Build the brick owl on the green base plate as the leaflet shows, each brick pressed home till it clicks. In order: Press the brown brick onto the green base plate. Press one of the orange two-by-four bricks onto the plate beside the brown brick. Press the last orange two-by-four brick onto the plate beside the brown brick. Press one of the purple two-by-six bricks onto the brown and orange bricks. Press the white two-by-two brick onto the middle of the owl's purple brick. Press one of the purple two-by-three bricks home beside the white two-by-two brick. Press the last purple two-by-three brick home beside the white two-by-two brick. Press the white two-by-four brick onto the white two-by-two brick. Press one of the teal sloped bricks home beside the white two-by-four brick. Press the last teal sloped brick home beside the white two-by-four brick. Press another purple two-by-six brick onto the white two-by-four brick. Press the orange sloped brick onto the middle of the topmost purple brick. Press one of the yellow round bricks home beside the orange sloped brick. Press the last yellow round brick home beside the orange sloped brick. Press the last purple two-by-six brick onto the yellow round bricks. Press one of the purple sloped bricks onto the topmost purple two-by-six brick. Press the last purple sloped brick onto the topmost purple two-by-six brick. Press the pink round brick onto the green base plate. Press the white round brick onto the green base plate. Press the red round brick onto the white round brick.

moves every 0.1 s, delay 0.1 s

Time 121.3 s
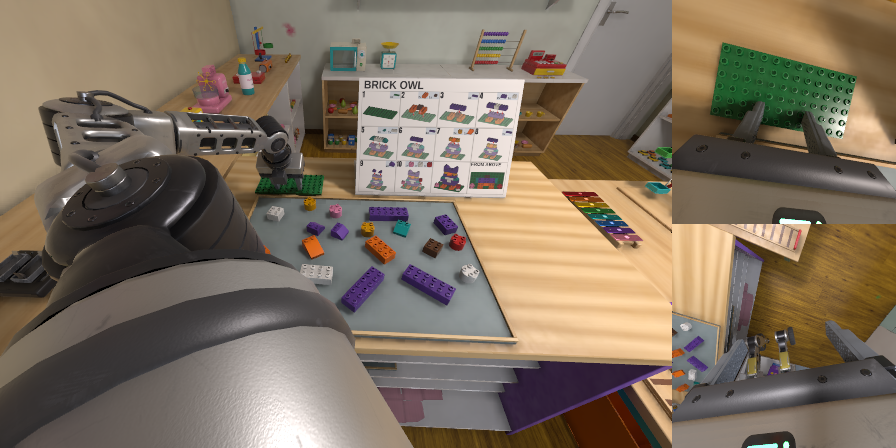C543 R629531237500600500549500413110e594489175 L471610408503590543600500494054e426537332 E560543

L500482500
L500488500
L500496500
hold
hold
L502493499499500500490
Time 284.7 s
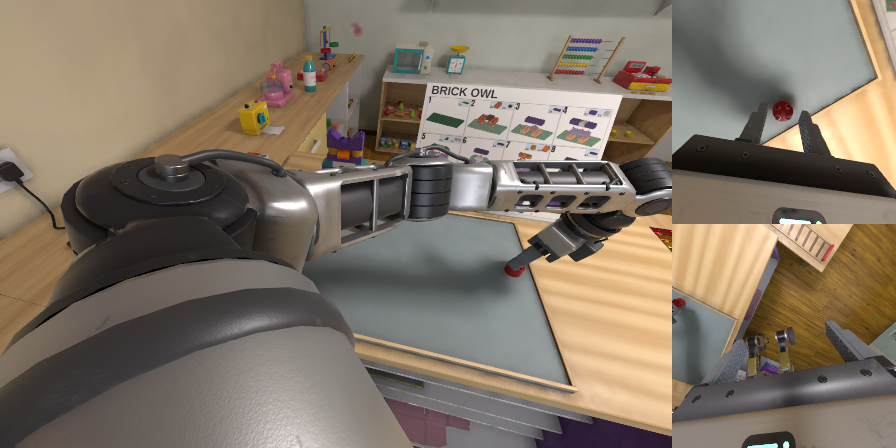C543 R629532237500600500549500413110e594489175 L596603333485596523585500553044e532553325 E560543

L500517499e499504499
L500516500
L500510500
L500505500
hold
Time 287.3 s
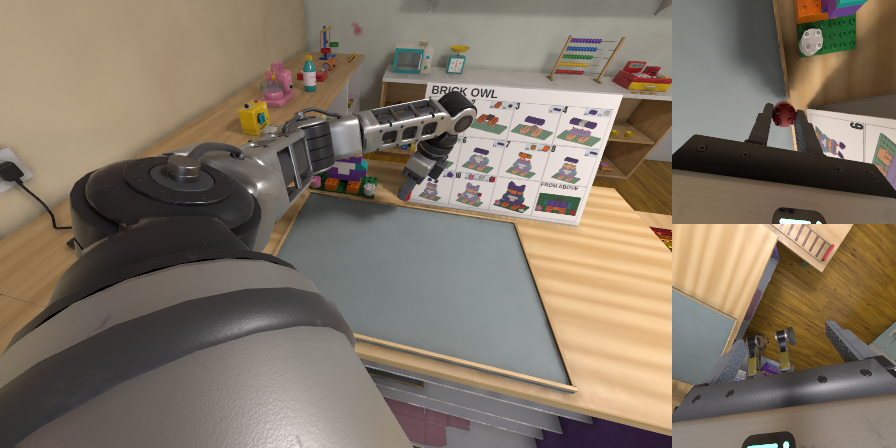C543 R629532237500600500549500413110e594489175 L545599386477596515557500582030e492550349 E560543

L462501539500493500500e485491504
L470503530500496500500
L481504520500498500500
L491504510501499500500
L497502504
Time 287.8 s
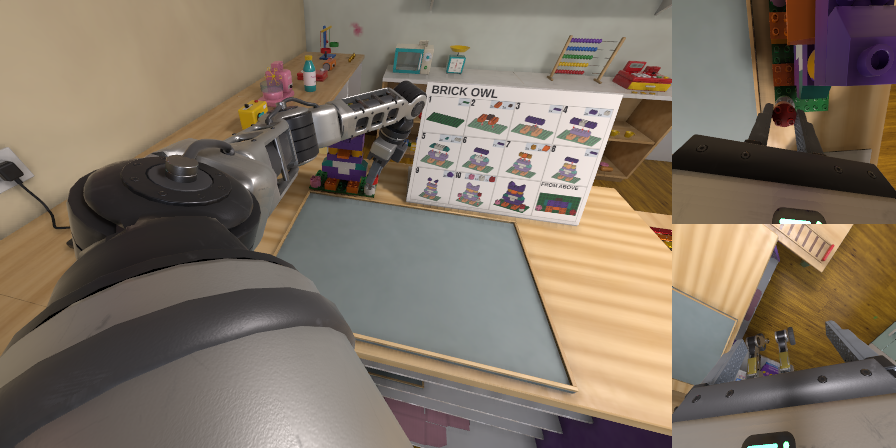C543 R629531237500600500549500413110e594489175 L529600403476596512549501587030e485546351 E560543

hold
hold
hold
L502505499
L502510499
L499510501
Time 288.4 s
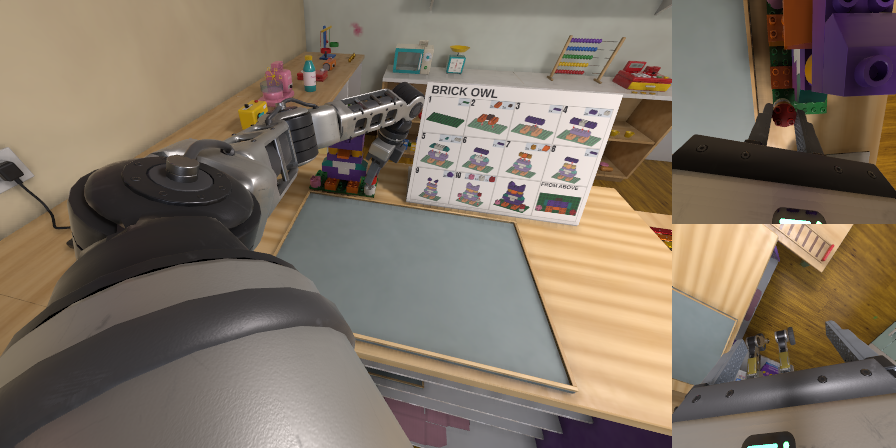C543 R629531237500600500549500413110e594489175 L529601403476596513549500587030e485547351 E560543

L497506502
L499503499
L500501497
L501501500
L500502503
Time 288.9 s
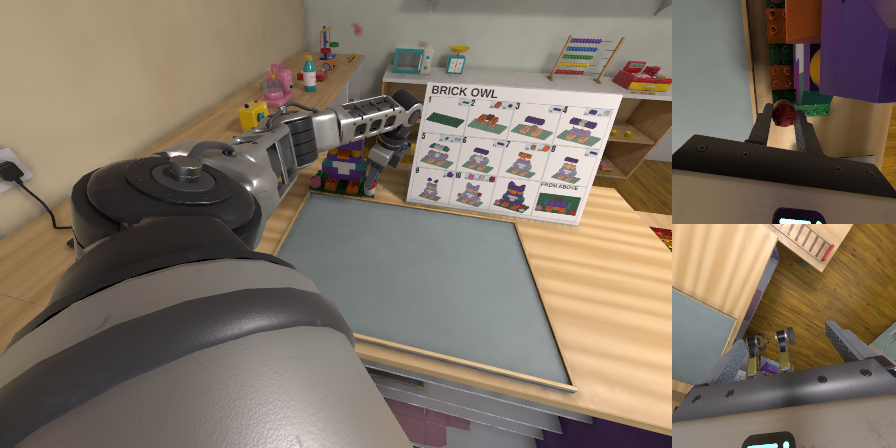C543 R629531237500600500549500413110e594489175 L528604403476596514549500587030e485548351 E560543

L500506503
L499510501
L499510500500500500500
hold
L499505500
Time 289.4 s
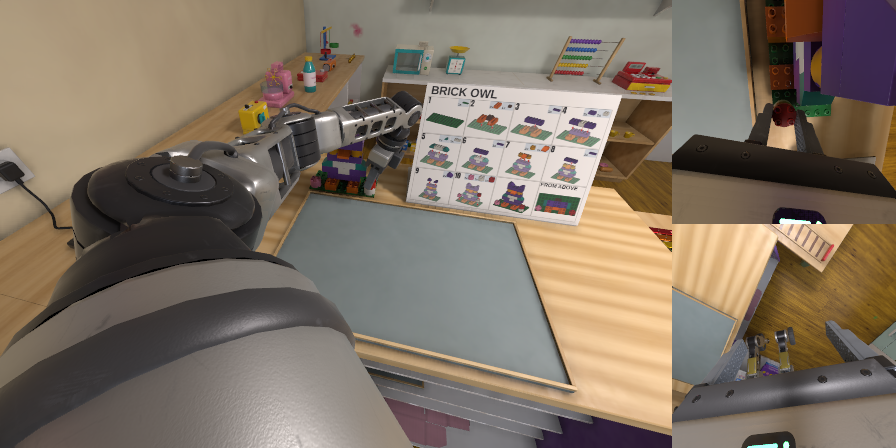C543 R629532237500600500549500413110e594489176 L529605404476596513549500587030e486548351 E560543

L500502500
L500501500
hold
hold
L500501500500500500520
hold
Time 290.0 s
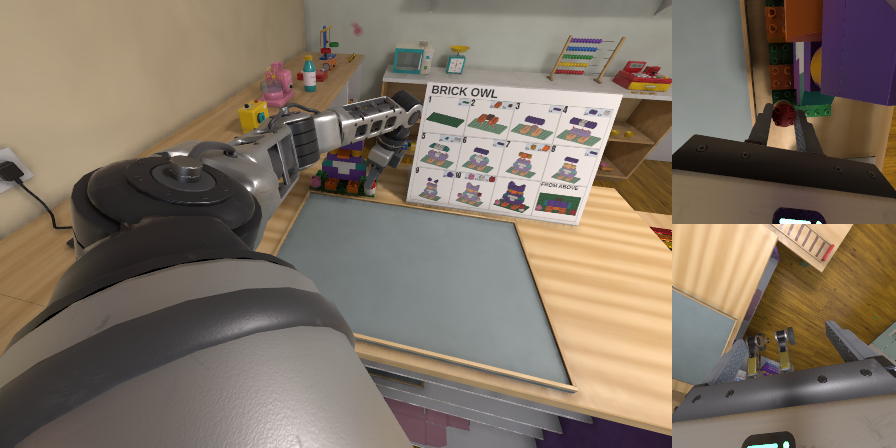C543 R629531237500600500549500413110e594489175 L529605404476596513549500587030e486548351 E560543

hold
hold
L500496500
L500489500
L503478494499500499500
L509468483498500496500
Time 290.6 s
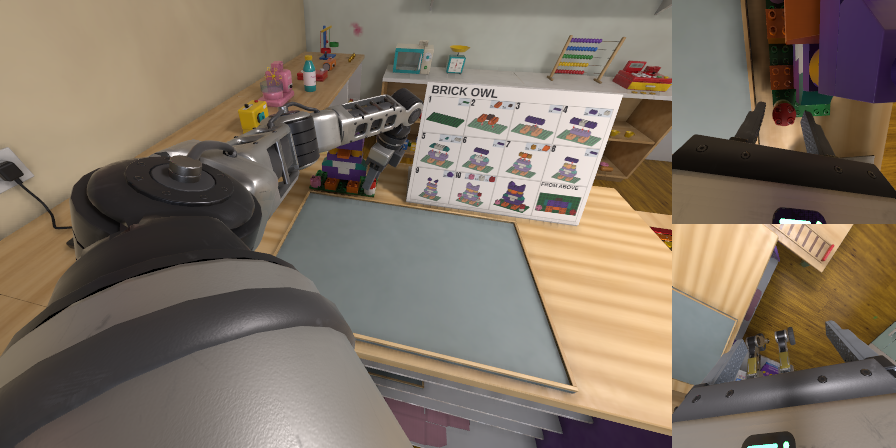C543 R629531237500600500549500413110e594489175 L528603404476596513549500587050e485548351 E560543

L515464471496500492500
L520465462493500489500
L522469459493500488500e486493501
L520475462494500489500e489494501
L515483470495500492500
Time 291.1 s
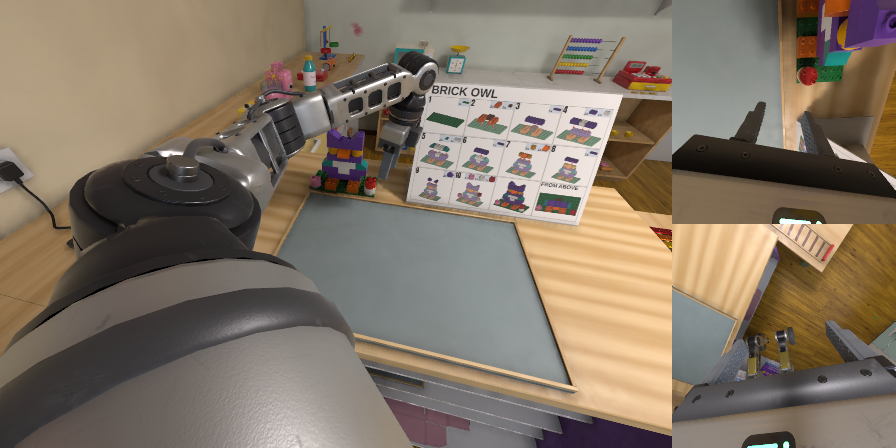C543 R629532237500600500549500413110e594489175 L537585388491599505549500587050e478544352 E560543

L510492480496499495500
L506498488
L503500495499500499500
hold
hold
